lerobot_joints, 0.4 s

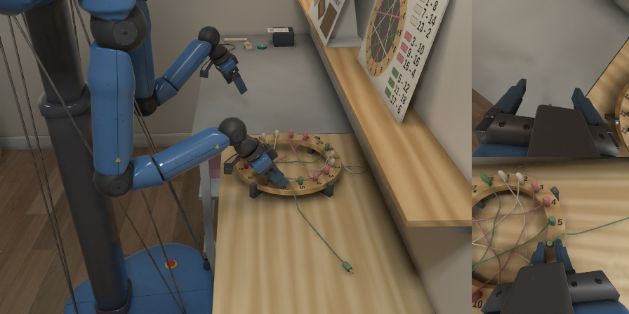R joints -18 -17 122 -7 -68 11, 451 -122 827, 61 8 -79, 12 -99 0, 23. L joints 34 -10 134 4 -97 -11, 388 403 904, 42 20 -89, 37 -93 -3, 94. Torso joints 651. Base. Camera 215 -1175 1578, 9 84 -53, 99 -12 -2
{"right_j1.pos": -18.1, "right_j2.pos": -16.6, "right_j3.pos": 121.8, "right_j4.pos": -7.2, "right_j5.pos": -68.2, "right_j6.pos": 11.4, "right_grip.pos": 24, "left_j1.pos": 34.0, "left_j2.pos": -9.7, "left_j3.pos": 134.3, "left_j4.pos": 4.3, "left_j5.pos": -97.2, "left_j6.pos": -11.3, "left_grip.pos": 100, "t1.pos": 651.4, "forward.pos": 0.0, "left.pos": 0.0, "turn_left.pos": 0.0}

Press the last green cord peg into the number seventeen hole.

{"right_j1.pos": -14.6, "right_j2.pos": -15.5, "right_j3.pos": 127.8, "right_j4.pos": -5.7, "right_j5.pos": -80.5, "right_j6.pos": -0.5, "right_grip.pos": 30, "left_j1.pos": 33.9, "left_j2.pos": -9.7, "left_j3.pos": 134.2, "left_j4.pos": 4.2, "left_j5.pos": -97.1, "left_j6.pos": -11.3, "left_grip.pos": 100, "t1.pos": 651.4, "forward.pos": -0.1, "left.pos": 0.0, "turn_left.pos": 0.0}
